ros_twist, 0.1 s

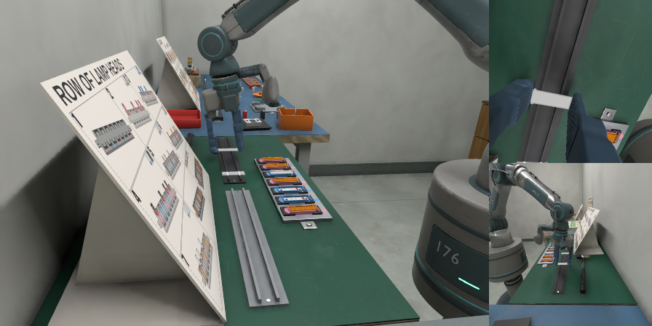R 449 -430 35, -18 5 -98, -95 26 19, 48. Base. Camera 783 357 310, -39 -85 -35, -91 40 2

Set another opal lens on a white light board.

twist: {linear: {x: 0.003, y: 0.001, z: 0.033}, angular: {x: 0.00, y: 0.00, z: 0.00}}
gripper: {position: 0.046}
cmd_vel: {linear: {x: 0.000, y: 0.000}, angular: {z: 0.00}}
